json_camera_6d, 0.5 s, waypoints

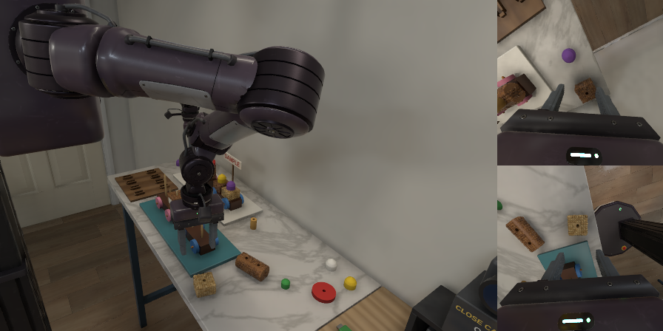R -119 188 777, -5 90 43, -92 13 -38, 59. L -231 -75 1373, 0 90 43, -5 -43 90, 59. Base. Camera 604, 4 -90 -43
{"right": {"position": [-0.119, 0.188, 0.777], "rotation": [0.394, 0.415, -0.820, -0.918, 0.128, -0.377], "gripper": 0.059}, "left": {"position": [-0.231, -0.075, 1.373], "rotation": [-0.999, 0.023, -0.042, -0.048, -0.430, 0.901], "gripper": 0.059}, "base": [0.000, 0.000, 0.000]}

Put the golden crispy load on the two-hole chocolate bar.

{"right": {"position": [-0.101, 0.240, 0.751], "rotation": [0.335, 0.419, -0.844, -0.941, 0.104, -0.321], "gripper": 0.059}, "left": {"position": [-0.210, -0.080, 1.386], "rotation": [-0.921, 0.188, -0.341, -0.389, -0.416, 0.822], "gripper": 0.059}, "base": [0.000, 0.000, 0.000]}
